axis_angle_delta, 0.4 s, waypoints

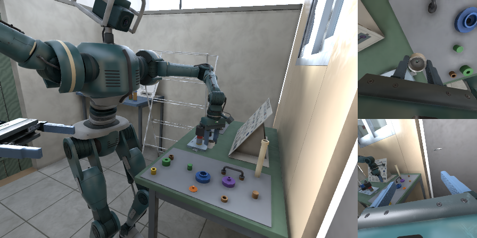R 320 -362 263, 82 57 -4, 57 -82 0, 110. L 450 228 94, 1 -2 -100, -45 -89 1, 41. Base. Camera 759 -517 458, -53 79 -31, 82 57 7

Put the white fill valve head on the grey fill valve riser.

right position: 0.0 0.0 0.1
left position: -5.8 5.1 6.2; rotation: 0.52 0.53 -0.67 0.7; gripper: 3.1
base: 0.0 0.0 0.0
